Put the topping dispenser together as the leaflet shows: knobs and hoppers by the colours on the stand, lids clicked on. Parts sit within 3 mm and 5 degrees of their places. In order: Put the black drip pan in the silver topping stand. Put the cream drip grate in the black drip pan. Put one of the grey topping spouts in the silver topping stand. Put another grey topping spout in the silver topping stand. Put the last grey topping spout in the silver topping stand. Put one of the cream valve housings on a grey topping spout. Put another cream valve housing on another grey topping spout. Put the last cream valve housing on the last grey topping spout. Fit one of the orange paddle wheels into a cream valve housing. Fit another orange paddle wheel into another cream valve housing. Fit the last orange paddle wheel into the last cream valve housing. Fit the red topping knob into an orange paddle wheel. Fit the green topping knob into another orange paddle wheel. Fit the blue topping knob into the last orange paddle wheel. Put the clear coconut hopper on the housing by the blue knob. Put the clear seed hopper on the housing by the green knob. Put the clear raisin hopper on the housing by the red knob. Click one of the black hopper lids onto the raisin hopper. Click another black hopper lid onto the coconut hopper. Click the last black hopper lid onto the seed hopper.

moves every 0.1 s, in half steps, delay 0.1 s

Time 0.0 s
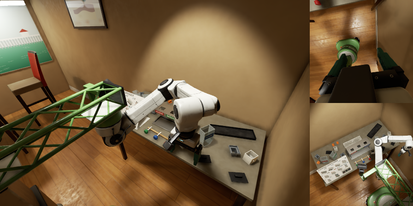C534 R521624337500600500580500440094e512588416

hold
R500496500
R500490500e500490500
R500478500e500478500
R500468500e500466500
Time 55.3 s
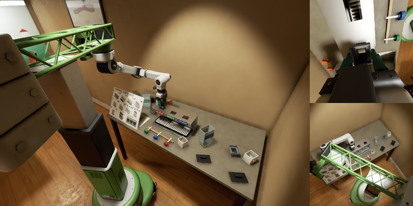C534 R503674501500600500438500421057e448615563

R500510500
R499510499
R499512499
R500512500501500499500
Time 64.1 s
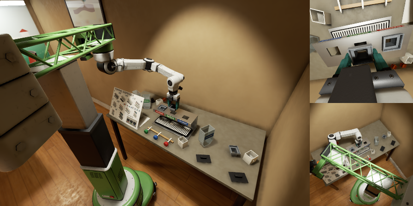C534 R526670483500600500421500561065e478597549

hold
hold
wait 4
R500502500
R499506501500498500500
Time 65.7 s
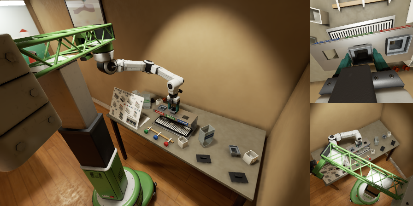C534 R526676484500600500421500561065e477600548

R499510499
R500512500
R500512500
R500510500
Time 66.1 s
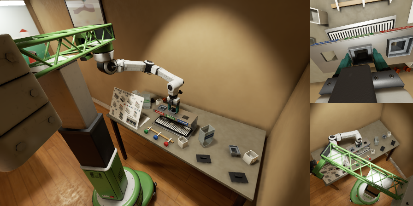C534 R526678484500600500421500561065e477601548

R500510500
R500512500
R500512500
R500508500
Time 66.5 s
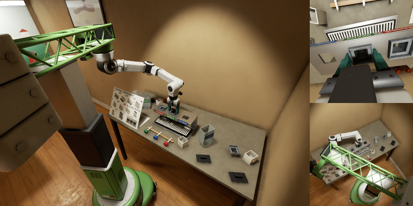C534 R526681484500600500421500561065e477602548

hold
R500500500
hold
hold
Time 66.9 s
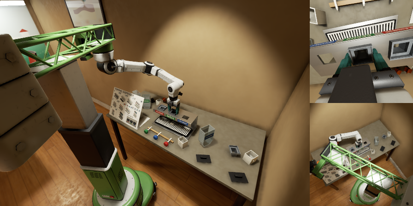C534 R526681484500600500421500561065e477602547

hold
hold
hold
R500500500500500500513
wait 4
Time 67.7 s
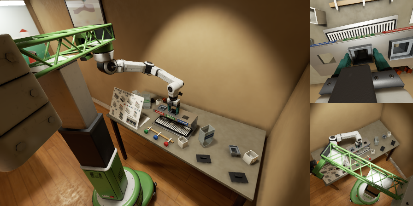C534 R526681484500600500421500561074e477602547

hold
R499494499
R499470499
R500444500
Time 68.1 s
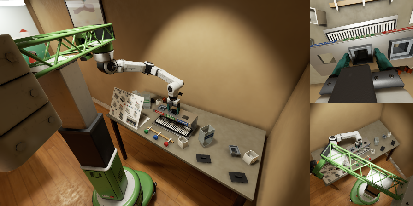C534 R525679484500600500421500561078e477601548

R501440501
R499454499
R500474500
hold
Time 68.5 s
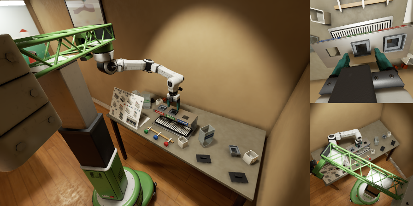C534 R526669484500600500421500561078e477597550

hold
hold
B499499499
B497495495
B495490490
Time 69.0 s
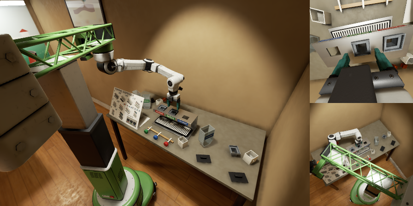C534 R526669483500600500421500561078e478597549

B492485485
B489481480
B486477475
B484472471
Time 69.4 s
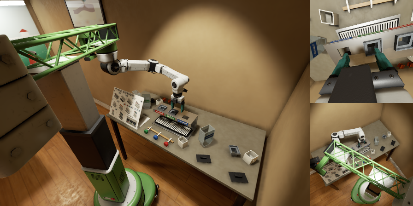C534 R536669471500600500424500565078e495597538

B482468467
B480466464
B479464461
B477461459
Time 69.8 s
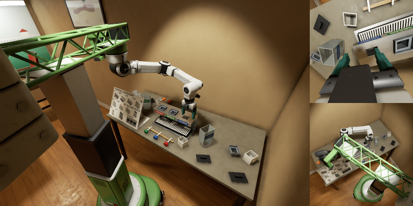C534 R555669446500600500432500573078e522597516

B476460458
B476459458
B476460457
B477460458
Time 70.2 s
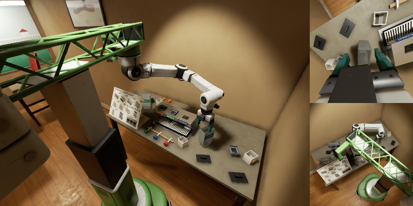C534 R572669417500600500440500580078e544597493

B477461459
B478463461
B480466464
B482469467
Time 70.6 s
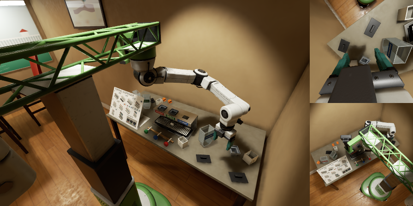C534 R589669378500600500452500588078e573597455

B484472471
B486476475
B489481480
B492485484
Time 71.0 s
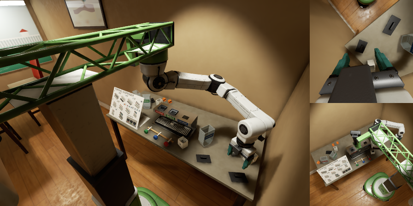C534 R596669354500600500460500592078e586597433

B495490489
B497495495
hold
hold
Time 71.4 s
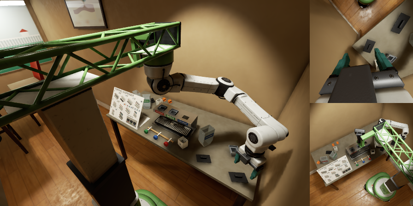C534 R598669347500600500462500593078e589597428

hold
R509512523500488500500
R521526550500476500500
R533540578500464500500
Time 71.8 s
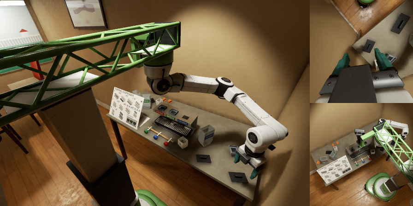C534 R599671350500600500457500590078e588598432

R540548590500456500500e470524571
R542554597500452500500e466522572
R543554601500452500500
R543552601500452500500
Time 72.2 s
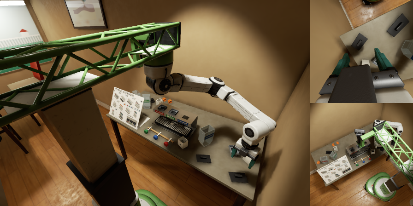C534 R607681369500600500431500572078e581604447

R542554601500452500500
R542554599502452500500e462524544
R542552599502452500500e466520537
R538546589500456498500e470520530
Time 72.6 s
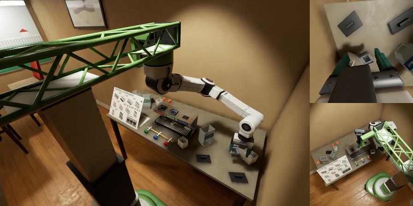C534 R616693390499600500410499544078e572609457

R533540578500462498500e474520523
R525530558500472500500e483514512
R518520537500482500500
R508508516
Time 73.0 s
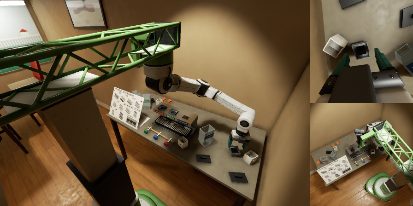C534 R622700404499600500402500521078e569612460

hold
hold
R500500500
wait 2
R500498500500498500500
hold
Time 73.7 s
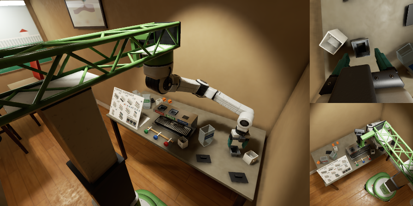C534 R623702406500600500402500518078e568613460

hold
R498500500
hold
R498514500
R500540500
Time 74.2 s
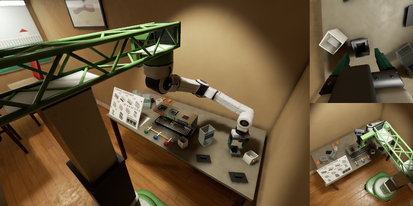C534 R623702406500600500401500517078e568614460

R498554500
R498550500
R498532500
R500514500500502498500
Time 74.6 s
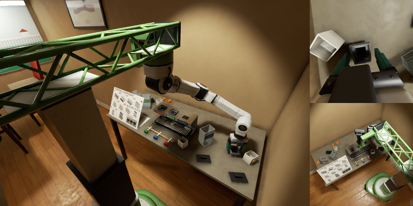C534 R623712406500600500401500517078e567619456

hold
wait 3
R500500500500500500469
hold
hold
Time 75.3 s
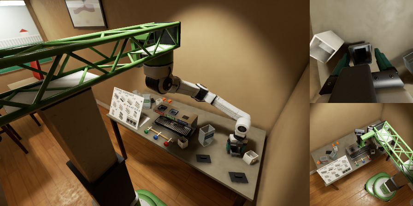C534 R623713406500600500402500518076e567619456

hold
hold
hold
hold
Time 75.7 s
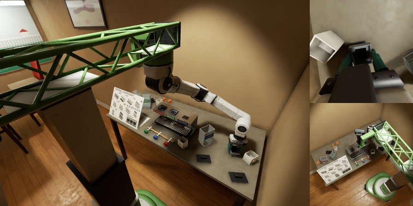C534 R623713406500600500402500518057e567619456

hold
R500482500500498500500
R500452500500494500500
R500418500500488500500e507456531
R500392498500482500500e510444533
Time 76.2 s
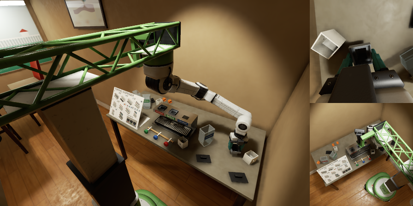C534 R623704406501600500401501514057e567615460

R500376500500476502500e508440535
R498372501500474502500e507442531
R490374508501472502500e500442535
R475380519500468500500e488444542
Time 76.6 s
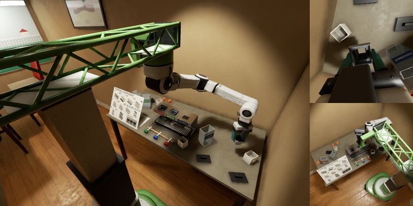C534 R622677407500600500400500495057e568602467

R454398538500466500500
R429424557500464502500
R413456570500466502500
R403484577500470502500e404496573
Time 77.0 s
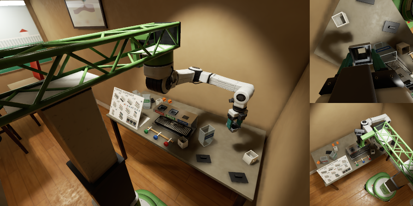C534 R611661416501600500404501473057e561596477

R399500578500472502500e393498569
R398508580500474502500e382502562
R398510580500474502500e374504554
R398512580500474500500e365502546
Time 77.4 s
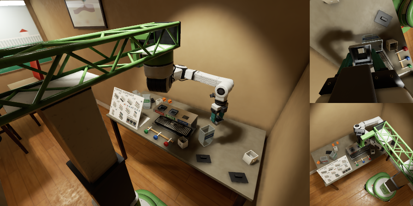C534 R591661432500600500411500454057e539595492

R399510578502474500500e362498536
R401510579501474502500e358492527
R401510579500474502500e355486514
R401508579500474502500
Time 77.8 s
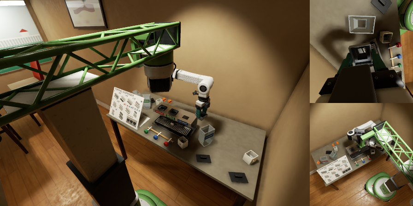C534 R567663451500600500423500436057e501594500

R406512574500474500500
R416520566500476500500
R439528547500480500500
R469534525501486502500
